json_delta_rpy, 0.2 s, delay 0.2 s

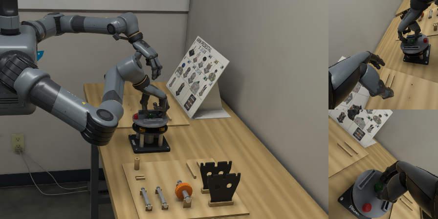R 550 -21 993, -1 0 -100, 99 15 -1, 32, tips 16 21 124, 26 70 125, 6 70 125, -13 41 67. L 557 205 1074, -1 0 -100, -78 63 1, 75, tips 17 -1 123, 28 -92 125, 6 -92 124, -13 -40 67. Base. Camera 172 -1664 1723, 23 89 -39, 97 -22 6

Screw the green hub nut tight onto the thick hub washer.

{"right": {"position": {"x": -6.4, "y": 3.9, "z": 1.6}, "rotation": {"roll": -0.4, "pitch": -0.3, "yaw": 2.8}, "grip": 0.18, "thumb": {"thumb_x": -0.1, "thumb_y": 7.4, "thumb_z": -1.0}, "index": {"index_x": -0.1, "index_y": -3.9, "index_z": -0.6}, "middle": {"middle_x": 0.0, "middle_y": -3.7, "middle_z": -0.6}, "ring": {"ring_x": 0.0, "ring_y": 0.0, "ring_z": -2.4}}, "left": {"grip": 0.79}}
